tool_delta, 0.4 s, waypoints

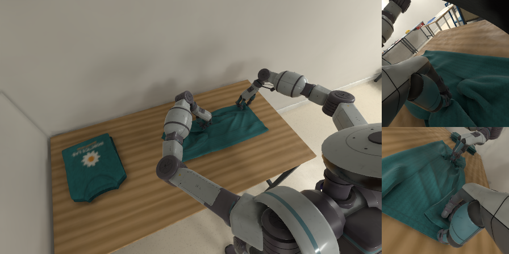R 422 1057 977, 1 100 0, -92 1 -40, 31, tips 21 33 153, 30 85 154, 6 85 154. L 117 1038 767, 9 100 -1, -99 9 13, 0, tips 20 -50 153, 30 -60 154, 8 -63 155. Base. Camera 1080, 2 81 59, 100 -3 0

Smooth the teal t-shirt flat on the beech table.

R500500502500500500501t500500500i500501500m500500500 L500501477500500500501t506466485i499521490m499513493 B500500500
